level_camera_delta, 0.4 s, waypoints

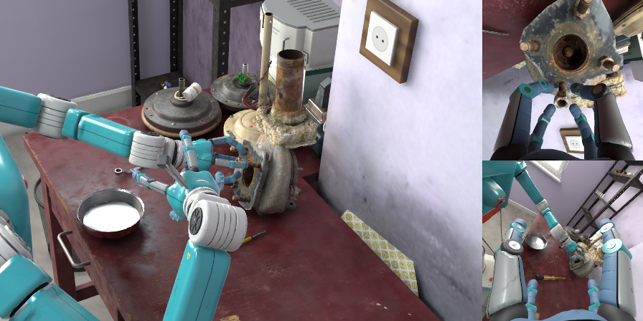R -65 850 1079, -32 29 90, 94 19 27, 126, tips 0 -73 123, 72 0 123, 0 72 123, -72 0 123. L 44 1077 1425, 92 31 25, -37 41 83, 36, tips 0 25 123, 26 0 123, 0 -25 123, -24 0 123. Camera 1227, 3 60 80, 100 -5 0

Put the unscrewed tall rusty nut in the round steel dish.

R500500500500500500500 L500500500593532526501t500500500i499500500m500500500r500500500
